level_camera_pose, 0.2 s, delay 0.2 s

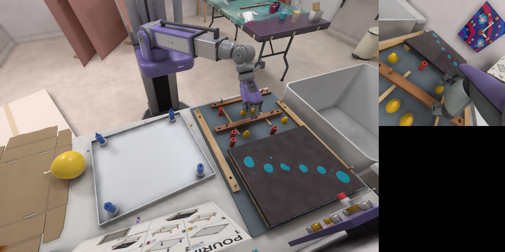R 241 543 532, 0 100 -1, 30 -1 -95, 48, tips 15 16 122, 23 79 123, 7 79 123, -8 31 78, -18 32 70. Base. Camera 639, -2 76 64, 100 3 0
R560636383500600499530499405048t500500500i500500500m500500500r500500500l500500500 B500500500

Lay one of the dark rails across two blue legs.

R564640386500600500532500405048l501500500
